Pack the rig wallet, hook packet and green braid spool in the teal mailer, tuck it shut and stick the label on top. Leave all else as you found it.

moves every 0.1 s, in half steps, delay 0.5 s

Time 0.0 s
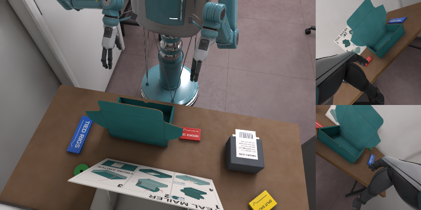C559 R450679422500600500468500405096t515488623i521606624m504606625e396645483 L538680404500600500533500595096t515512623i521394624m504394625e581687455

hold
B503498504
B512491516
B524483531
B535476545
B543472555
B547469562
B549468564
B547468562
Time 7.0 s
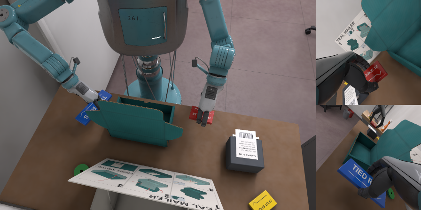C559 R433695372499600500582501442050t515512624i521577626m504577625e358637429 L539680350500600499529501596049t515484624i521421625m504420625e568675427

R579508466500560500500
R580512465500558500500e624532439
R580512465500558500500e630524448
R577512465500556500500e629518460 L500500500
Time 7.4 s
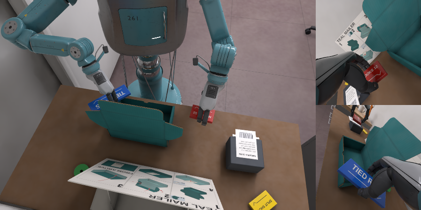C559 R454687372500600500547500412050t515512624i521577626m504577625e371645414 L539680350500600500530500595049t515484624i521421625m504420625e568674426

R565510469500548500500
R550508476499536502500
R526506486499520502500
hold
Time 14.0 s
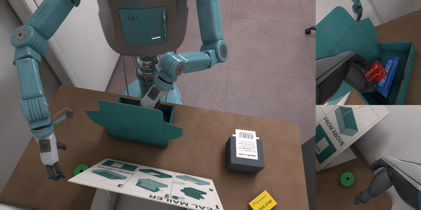C559 R416697309500600501512501401090t515494624i521599626m504599626e388640400 L490690358500600500567500574049t515484624i521420625m504420625e556672418

hold
hold
L501530496
L502562494
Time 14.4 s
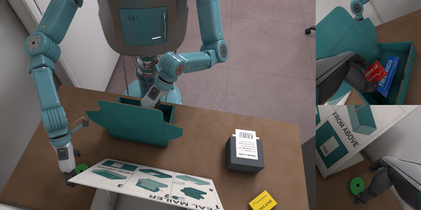C559 R423704307500600500512500401090t515494624i521599626m504599626e394643398 L490690358500600500567500574049t515484624i521420625m504420625e556672418

L502580494t500480496
L501582498
L500568500
L500550500
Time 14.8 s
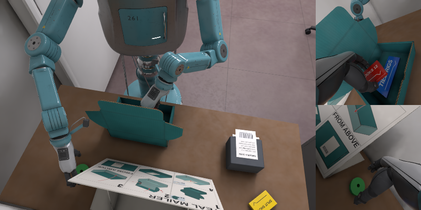C559 R423704307500600500513500401090t515494624i521599626m504599626e394643398 L490692358500600500567500574049t515484624i521420625m504420625e557673419

L500526500
hold
hold
hold
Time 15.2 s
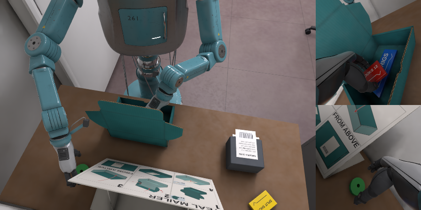C559 R423704307500600500513500401090t515494624i521599626m504599626e394643398 L490709357500600500567500574049t515484624i521420625m504419625e557677424

L500500500t501485498i500509499m500505499
L500502500t500495500i500503500m500502500
L500504500t500501500i500499500m500499500
L500504500t500501500i500499500m500499500
Lt500501500i500498500m500498500
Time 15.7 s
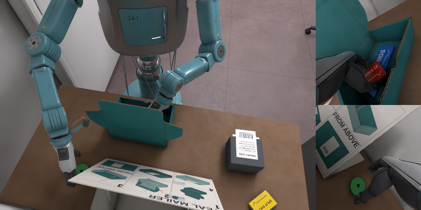C559 R423704307500600500513500401090t515494624i521599626m504599626e394643398 L490712357500600500567500574049t515484624i521420625m504419625e556678425

L500494500t500501500i500498500m500498500
L500472500t500506500i500494500m500494500
L500452500t501511500i500491500m500491500
L500462500t501509500i500493500m500493500
Li500497500m500497500
